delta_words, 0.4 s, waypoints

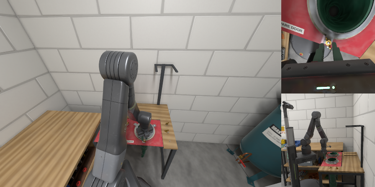R 26 673 393, -1 100 0, 92 0 38, 21. Camera 728, 0 56 83, 100 0 0

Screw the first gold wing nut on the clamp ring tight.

R down 8 tipaway 0 open 1
